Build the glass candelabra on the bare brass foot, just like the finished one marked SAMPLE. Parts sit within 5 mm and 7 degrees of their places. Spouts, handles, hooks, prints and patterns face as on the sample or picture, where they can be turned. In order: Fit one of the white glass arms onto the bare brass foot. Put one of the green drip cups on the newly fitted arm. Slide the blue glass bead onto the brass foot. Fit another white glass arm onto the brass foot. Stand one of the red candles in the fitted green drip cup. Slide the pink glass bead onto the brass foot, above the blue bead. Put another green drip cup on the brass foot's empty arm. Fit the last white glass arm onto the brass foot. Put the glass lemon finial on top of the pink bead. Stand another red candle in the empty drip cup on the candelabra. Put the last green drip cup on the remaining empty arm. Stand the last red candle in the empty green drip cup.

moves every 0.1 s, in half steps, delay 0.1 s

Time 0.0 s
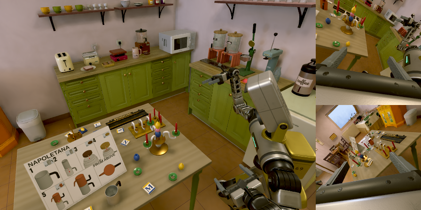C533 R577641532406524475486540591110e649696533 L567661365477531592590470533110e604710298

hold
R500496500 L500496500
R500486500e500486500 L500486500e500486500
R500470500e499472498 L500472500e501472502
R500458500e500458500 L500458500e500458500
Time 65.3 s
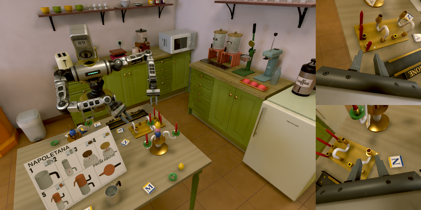C533 R442697499566572478466502406035e335662498 L483701556504574433400500494030e469628656

hold
hold
R512512495 L500508492
R524526490 L501518482
R535540487 L502530471
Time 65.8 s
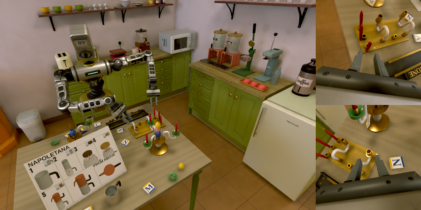C533 R444699499566572478466503406035e336663499 L483702555504574433400500494030e469629656

R540544485498502499500 L502538465
R537540486 L502538463
R530534490 L503534468
R519524493 L501528475501500498500
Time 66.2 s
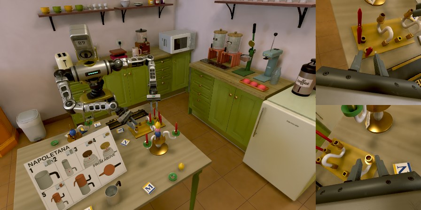C533 R451707496566572477465502406035e343665503 L484709548503574433400500495030e473637650

R512514495500500500474 L499522481
L500516487
R502500499 L501510490
hold
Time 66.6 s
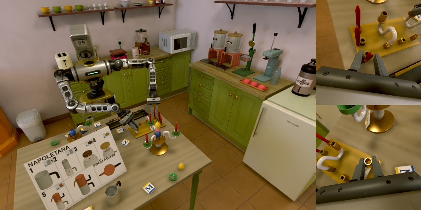C533 R454711495566572477465502406020e346666506 L484714543504574433400500495030e474643646

L501500498
hold
L500500500500500500470
hold
hold
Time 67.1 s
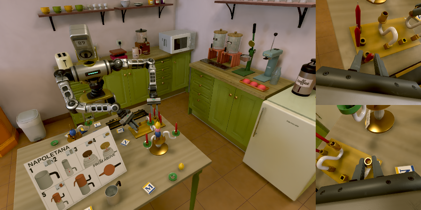C533 R454711495566572477465502406020e346666506 L484714543504574433400500495023e474644645

hold
hold
hold
R501484498 L500486500
R501466498 L500466500
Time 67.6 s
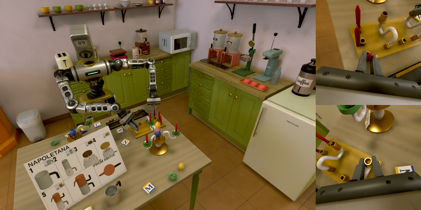C533 R454710495566572477465502406020e346666506 L484714543504574433400500495011e474644645

R493442496 L498442499
R484430489500502500500e485468475 L495422496
R461436476500504500500e465468465 L481412488500496500500
R439450461500506500500 L467410478500494500500
